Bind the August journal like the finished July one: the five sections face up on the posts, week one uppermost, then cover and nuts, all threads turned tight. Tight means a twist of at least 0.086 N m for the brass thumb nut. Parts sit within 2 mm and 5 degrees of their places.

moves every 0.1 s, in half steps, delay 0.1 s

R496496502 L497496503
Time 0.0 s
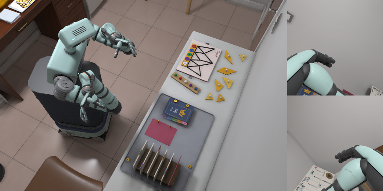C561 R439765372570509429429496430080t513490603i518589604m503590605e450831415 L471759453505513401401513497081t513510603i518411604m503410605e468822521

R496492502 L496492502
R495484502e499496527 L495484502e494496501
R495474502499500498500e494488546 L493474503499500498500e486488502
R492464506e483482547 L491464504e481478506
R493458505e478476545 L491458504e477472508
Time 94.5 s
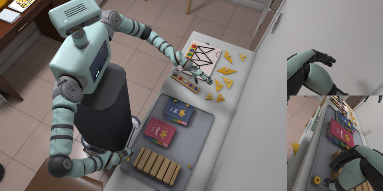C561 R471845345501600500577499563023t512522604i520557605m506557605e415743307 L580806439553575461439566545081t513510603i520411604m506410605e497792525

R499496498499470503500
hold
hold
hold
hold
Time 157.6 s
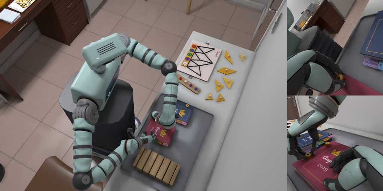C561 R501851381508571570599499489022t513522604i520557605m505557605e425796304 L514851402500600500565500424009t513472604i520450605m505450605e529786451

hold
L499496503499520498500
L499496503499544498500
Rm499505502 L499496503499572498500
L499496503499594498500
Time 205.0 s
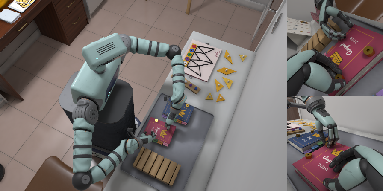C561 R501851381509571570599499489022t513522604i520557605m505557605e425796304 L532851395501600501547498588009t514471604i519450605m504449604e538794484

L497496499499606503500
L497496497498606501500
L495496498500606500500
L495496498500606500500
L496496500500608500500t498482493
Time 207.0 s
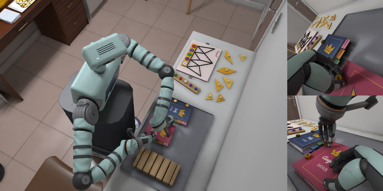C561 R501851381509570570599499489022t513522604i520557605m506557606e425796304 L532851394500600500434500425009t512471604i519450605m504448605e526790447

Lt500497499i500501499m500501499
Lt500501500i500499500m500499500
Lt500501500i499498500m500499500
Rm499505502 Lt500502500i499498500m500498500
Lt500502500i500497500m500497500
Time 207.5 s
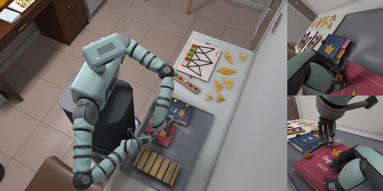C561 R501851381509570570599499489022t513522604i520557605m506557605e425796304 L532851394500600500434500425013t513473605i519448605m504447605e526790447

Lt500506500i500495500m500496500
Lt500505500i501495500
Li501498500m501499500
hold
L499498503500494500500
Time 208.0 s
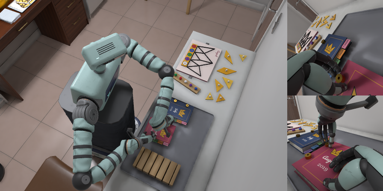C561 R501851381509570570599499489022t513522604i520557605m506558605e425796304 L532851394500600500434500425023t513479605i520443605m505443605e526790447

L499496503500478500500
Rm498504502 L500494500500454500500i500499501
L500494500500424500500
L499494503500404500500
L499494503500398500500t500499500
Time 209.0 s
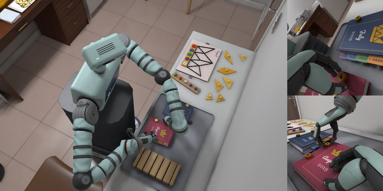C561 R501851381509570570599499489022t513522604i520557605m505557605e425796304 L531850394500600499566499425023t513478605i520442606m505443605e521790440

L499498503500396500500e542526567
L499498503500396500500e543542584
L499498503500396500500
L501496502498396501500
L501496502498396501500
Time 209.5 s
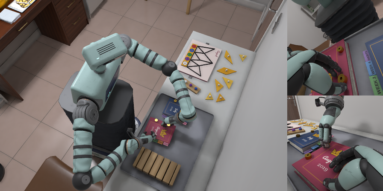C561 R501851381509570570599499489022t513522604i520557605m505557605e425796304 L531850394501600501599499515023t513478605i520442606m505443605e531797459

L499498503497396499500
L499498503497396499500
Rm499504502 L499498503497396499500
L499498503497396499500
L498498501498396501500
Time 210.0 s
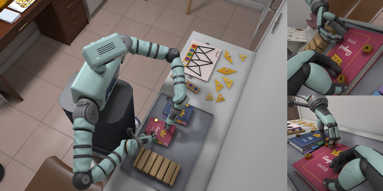C561 R501851381509571570599499489022t513522604i520557605m505557605e425796304 L532850394501600502550498587023t513478605i520442606m505443605e537799484

L496498502500398500500e503488516
L496498502500398500500
L498496501498394501500
L500496500497394499500
L500498500499394498500
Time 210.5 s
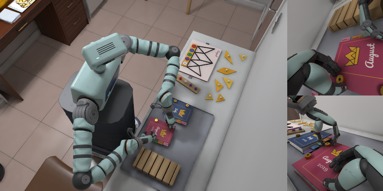C561 R501851381509571570599499489022t513522604i520557605m505557605e425796304 L531850394498600501446498584023t513478605i520442606m505443605e538797487

L500500500501400497500
L499502503501416497500
L499500503502438499500
L499498503502468499500
hold
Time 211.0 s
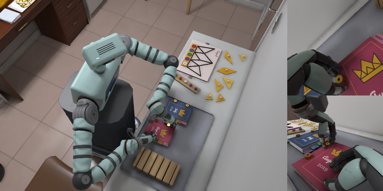C561 R501851381509570570599499489022t513522604i520557605m505557605e425796304 L532851394499600500403499525023t513478605i520442606m505443605e535800471

hold
Lt500498500i500503500
L500498504t500495500i500507500m500504501
Lt500495500
Rm499503502 Lt500495500i500507499m500505500
L501498502499516498500t500499500i500505500m500506500
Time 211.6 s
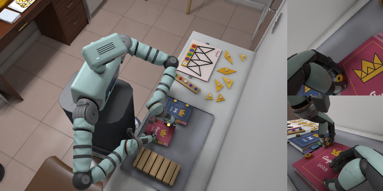C561 R501851381509570570599499489022t513522604i520557605m505557605e425796304 L532851395499600500403500524016t513475605i520448606m505446606e535799470

L500498500499538498500i500502499m500504499e508500529
L499498503500566500500t501491497i499504498
L499498503501586502500t501484495i498506497m500504497
L498498501500594500500t501484495m500505497
L498498501500596500500t501484495i498507498m500506497
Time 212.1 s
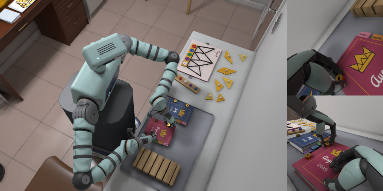C561 R501851381509571570599499489022t513522604i520557605m505557605e425796304 L532851394500600501423499564010t513473604i520451605m505450605e537799480

L498496501498598501500t501483494i498508497m499507497
L500496500498598501500t501482493i498509497
L500496500498596501500
L500496500499592503500i499509497
L500496500498580501500
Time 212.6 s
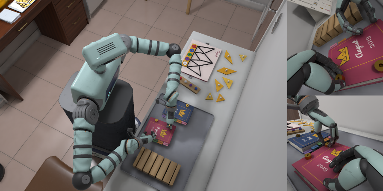C561 R501851381509571570599499489022t513522604i520557605m505557605e425796304 L531851395501600501504499600009t513472604i519451605m504450605e539794489

L499496498498564501500
L499496498501536502500
L497496499
Rm499504501 L497496499500502500500
hold
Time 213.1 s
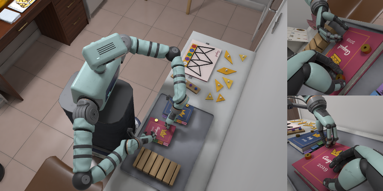C561 R501851381509571570599499489022t513522604i520557605m505557605e425796304 L532851395500600500549500587009t514472604i521451605m504450605e538796485

hold
L498496501503516501500
L498496501503538501500
Rm499504502 L496496500500562500500t499483494
L496496500500580500500
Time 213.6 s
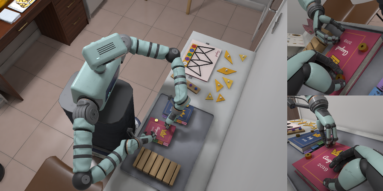C561 R501851381509571570599499489022t513522604i520557605m505558605e425796304 L532851395500600500557500582009t514472604i521451605m504450605e537797483

L496496500500590500500
L496496500500592500500
L496496500502592499500
Rm498504503 L496496500502592499500
L496496502502592499500
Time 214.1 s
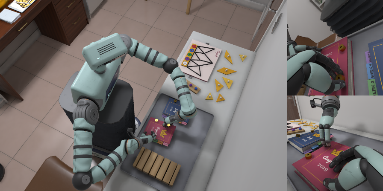C561 R501851381509571570599499489022t513522604i520557605m505557605e425796304 L532851395500600499599500511009t512472604i520452605m504450605e533798462

L496496502502590499500
L496496502502578499500
Rm499504502 L496496502502560499500
L496496502501534497500
L495496502499512498500
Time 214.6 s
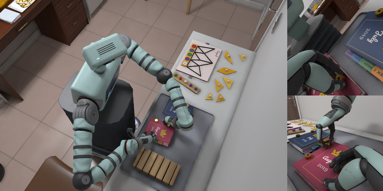C561 R501851381509570570599499489022t513522604i520557605m505557605e425796304 L532851395499600500581500441009t512472604i520452605m504450605e523795444

hold
Rm499505502
L496496502502504499500
L496496502502520499500
L496496502500542500500
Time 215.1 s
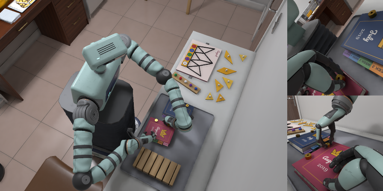C561 R501851381509571570599499489022t513522604i520557605m505557605e425796304 L532851395500600500577500436009t512472604i520452605m504450605e522795443

L496496502500570500500e482484475
L496496502500592500500e489470479
L496496502500604500500e498468490
L497496503502606499500e507476506
L497496503501606497500e515482515
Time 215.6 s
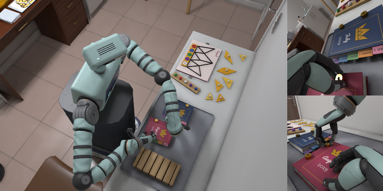C561 R501851381509570570599499489022t513522604i520557605m505557605e425796304 L532851394499600499519499402009t512472604i520452605m504450605e520789439

Rm500505502 L497498503500602500500
L497498503500588500500
L497496503500568500500
Rm499505502 L497496503500538500500
hold
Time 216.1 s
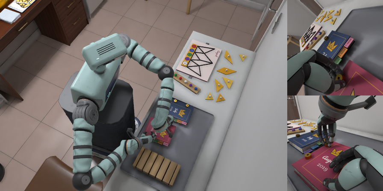C561 R501851381509570570599499489022t513522604i520557605m506557605e425796304 L532851394499600500439500421009t512472604i520452605m504450605e526791447

hold
Lt500486495i498507498m500505498
Lt500495498i499502499m500502499
Lt500501500i500499500m500499500
Rm498505501 Lt500501500m500499500
Lt500502500i500498500m500498500
Lt500502500i500498500m500497500
Rm498505502 Lt500505500i500493500m500494500
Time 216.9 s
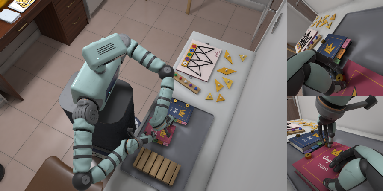C561 R501851381509570570599499489023t513522604i520557605m505558605e425796304 L532851395499600500434500424014t513475605i521449606m504448605e526791448

Li500493499m500496500
Lt500503500m501497500
L501498502i499498500
Rm499504503 L501498502499498498500
L501496502500482500500
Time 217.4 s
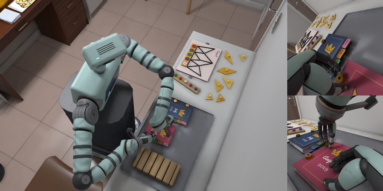C561 R501851381509570570599499489023t513522604i520557605m505558605e425796304 L532851395500600500435500424024t512479605i520442605m505443605e526791448

L499494503500458500500i500501500
L499494503500430500500
L498494501500408500500
Rm499504502 L498496501500398500500
L501496502500396500500
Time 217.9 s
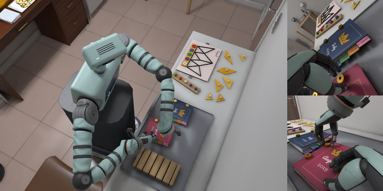C561 R501851381509570570599499489022t513522604i520557605m505557606e425796304 L531851395500600500489500401024t512479605i520443605m505443605e522786441

L500494500500396500500e489528496
Rm499504502 L498496501498396501500e506552515
L500500504500396500500
L501500506500396500500
L499498503500396500500e543520564
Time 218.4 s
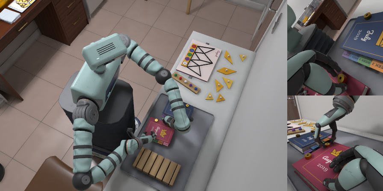C561 R501851381509570570599499489022t513522604i520557605m505557605e425796304 L531850394500600500578500437024t512479605i520443605m505443605e522791442

L499498503498398501500e542542582
L499498503498398501500
L502496504500396500500e534536598
L501498502500396500500
L499498503498396501500
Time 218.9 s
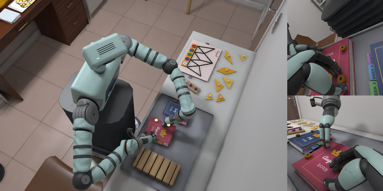C561 R501851381509571570599499489022t513522604i520557605m505557605e425796304 L531850394500600501598499521024t512479605i520443605m505443605e533799464

L499498503497396499500
L499498503497396499500
Rm499505501 L499498503497396499500
L498498501497396499500
L496496502498396501500
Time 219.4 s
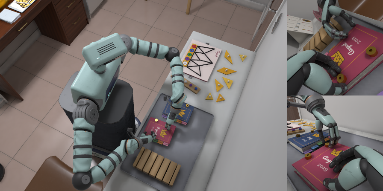C561 R501851381509571570599499489022t513522604i520557605m505557605e425796304 L532851395501600501526499597024t512479605i520443605m505443605e537800487

Rm499504502 L496496502498398501500
L498498501500396500500
L500498500500394500500
L500498500499394498500
L498500501499396498500
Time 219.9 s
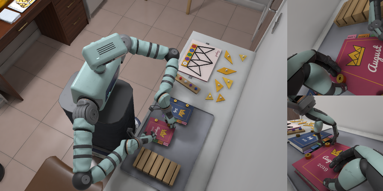C561 R501851381509571570599499489022t513522604i520557605m505558605e425796304 L532851395499600501434499575024t512479605i520443605m505443605e537800486

L498500501501412497500
L498500501501432497500
L498500501502462499500
L499498503502488499500
hold
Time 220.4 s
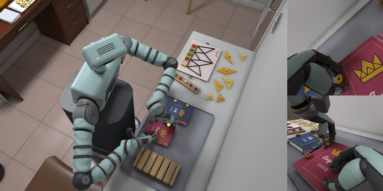C561 R501851381509570570599499489022t513522604i520557605m505558605e425796304 L532851394500600500403500523024t512479605i520443605m505443605e534803471

hold
L500498500t500497500i500503500m500502500
Lt500495500i500505500m500504500
Lt500495500i500505500m500504500
Rm499503502 Lt500495500i500505500m500504500
Rm499503503 L499498503t500500499i500505500m500504500
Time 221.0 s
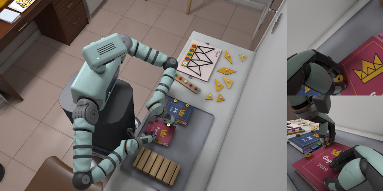C561 R501851381509570570599499489022t513522604i520557605m505558605e425796304 L532851394500600500403500523017t513476605i520447605m505446605e534803470

Lt500501500i500505500m500504500
Lm500505500
Lt501492499i499502499m500501499
Rm499504502 Lt501486496i499505497m500504497
Lt502481493i498508496m499507496
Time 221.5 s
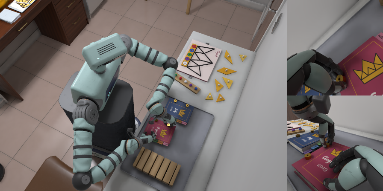C561 R501851381509571570599499489022t513522604i520557605m505557606e425796304 L532851394500600500403500523012t513475605i520451605m505450605e534803470

L499498503500502500500
L501496502500516500500t501483494i498509497m499509496
Rm499504501 L501496502500536500500
L501498502500562500500
L499498503498582501500
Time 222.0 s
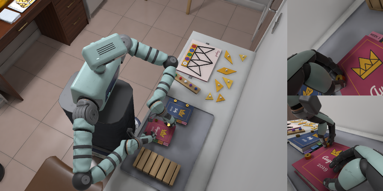C561 R501851381509570570599499489022t513522604i520557605m506557606e425796304 L532851394500600501409500541009t513473604i520451605m504450604e534803473

L499498503498590501500
L501498502500592500500
L499498503500592500500
L499498503500592500500
L501498502499594503500t499483494m501507497
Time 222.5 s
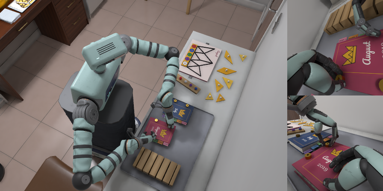C561 R501851381509571570599499489022t513522604i520557605m506557605e425796304 L531851394500600501471499596009t514473604i520451605m504450604e537801488

L500498500499590503500
L500496500498576501500
L500496500498558501500
L500498500498534501500
hold
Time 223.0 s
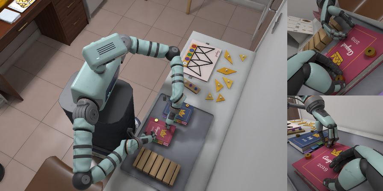C561 R501851381509571570599499489022t513522604i520557605m506557605e425796304 L531851394500600500538499593010t513473604i520452605m506450605e538798487

Rm498503502
hold
L500496500500502500500
L500496500500516500500
Rm499503502 L499498498500536500500
L499498498500562500500
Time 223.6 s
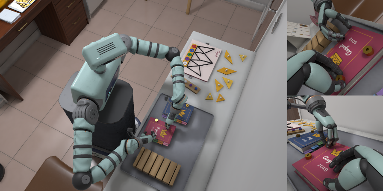C561 R501851381509571570599499489022t513522604i520557605m505557605e425796304 L531851395500600500545500589010t513473604i520452605m506450605e537799486

L500498500500582500500
L500498500500590500500
L497496499500592500500
L497498499500592500500
L497498499500592500500
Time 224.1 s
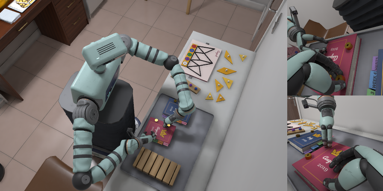C561 R501851381509571570599499489022t513522604i520557605m505557605e425796304 L531851395500600500593500537010t513473604i520452605m506450605e534800470

L497496499500592500500
Rm500504501 L497496499501590497500
L496498500501578497500
Rm500504502 L496498500500560500500
L496496502500534500500
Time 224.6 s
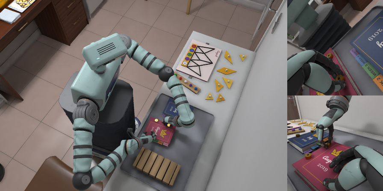C561 R501851381509571570599499489022t513522604i520557605m506557605e425796304 L532851395500600500591500458010t513473604i520452605m506450605e525796448

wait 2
Rm499504502 Lt499486495i499506498m499505498
Lt500495499i500502500m500502500
Lt500501500i500499500m500499500
Lt500501500i500499500
Lt500502500i500498500m500498500
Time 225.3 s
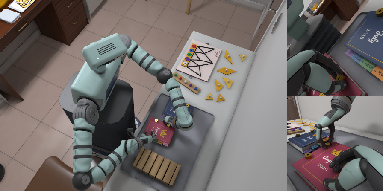C561 R501851381509571570599499489022t513522604i520557605m506557605e425796304 L532851395500600500583500445012t513474605i520451606m506449605e524795445

Rm499504502 L498498501t499502500i500498500m500497500
Lt499504500i500494500m500495500
Rm498504502 Li500494500
Lt500502500m500497500
hold
